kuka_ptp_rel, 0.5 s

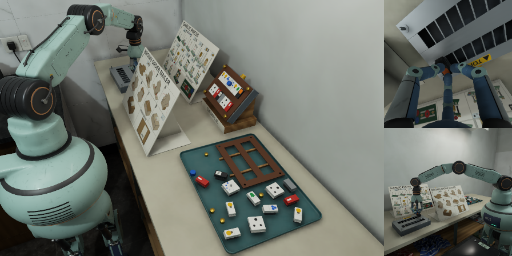R joints 34 64 49 3 64 15, 559 -387 82, 0 1 -100, 63 -78 0, 13, tips 0 -16 145, 12 7 144, -12 7 144. Torso joints 317. Base. Camera -795 -256 792, 73 -23 -64, -30 -95 0

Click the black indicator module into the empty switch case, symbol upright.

PTP_REL {A1 -0.09, A2 1.76, A3 -0.80, A4 0.03, A5 -0.94, A6 0.03}
GRIP(24.8)
SET_thumb({thumb_x 0.0, thumb_y -1.3, thumb_z -0.1})
